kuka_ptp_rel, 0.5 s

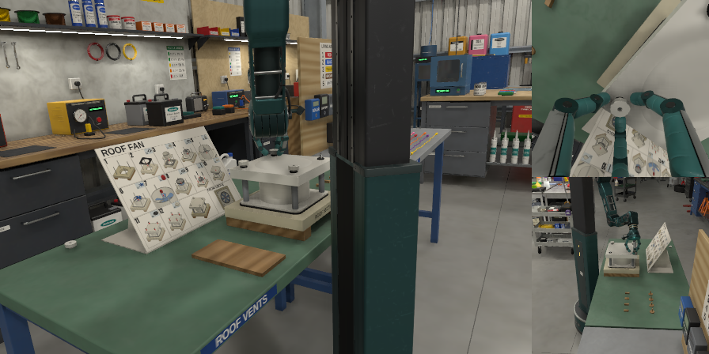R joints 94 19 99 -16 -82 -157, 16 -453 990, 0 1 -100, 50 87 0, 36, tips 0 -26 152, 22 13 152, -23 13 152. Torso joints 805. Base. Camera 190 777 1233, -11 -96 -26, -99 13 -6

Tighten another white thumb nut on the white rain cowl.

PTP_REL {A1 -2.36, A2 1.56, A3 -2.56, A4 -10.72, A5 -4.59, A6 15.94}
GRIP(25.3)
SET_thumb({thumb_x 0.0, thumb_y 4.0, thumb_z 1.0})
SET_index({index_x -3.7, index_y -2.6, index_z 0.5})
SET_middle({middle_x 1.3, middle_y -0.8, middle_z -0.8})
